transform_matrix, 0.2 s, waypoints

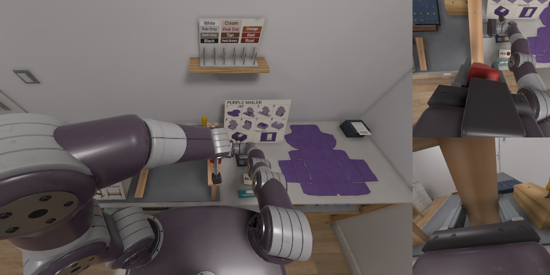R 531 -53 122, 1 100 -1, 100 -1 1, 70. L 323 -49 437, 47 -10 -87, -22 -98 -1, 46. Base. Head -1 53. Camera 17 -2 920, 60 -1 -80, -2 -100 0
right matrix: -0.006 1.000 0.010 0.531 0.009 -0.010 1.000 -0.053 1.000 0.006 -0.008 0.122; gripper: 0.070
left matrix: 0.853 -0.219 0.473 0.323 -0.194 -0.976 -0.102 -0.049 0.484 -0.005 -0.875 0.437; gripper: 0.046
base: 0.000 0.000 0.000
head: -0.022 0.925

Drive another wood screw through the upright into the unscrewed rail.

right matrix: -0.003 1.000 0.009 0.531 0.006 -0.009 1.000 -0.053 1.000 0.003 -0.006 0.123; gripper: 0.059
left matrix: 0.854 -0.219 0.473 0.324 -0.194 -0.976 -0.102 -0.052 0.484 -0.005 -0.875 0.438; gripper: 0.036
